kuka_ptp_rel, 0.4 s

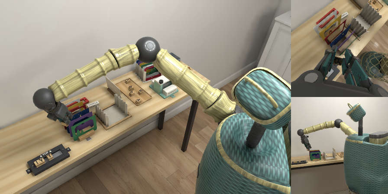R joints 120 13 55 75 112 97 146, 851 -89 187, -6 -44 -90, -99 14 0, 25. Torso joints 506. Base. Camera 327 723 1179, 13 -72 -68, -97 -23 6

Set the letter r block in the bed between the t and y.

PTP_REL {A1 -4.12, A2 -11.51, A3 -7.58, A4 -15.51, A5 14.57, A6 1.07, A7 13.85}
GRIP(20.4)
SET_torso({t1 -1.5})
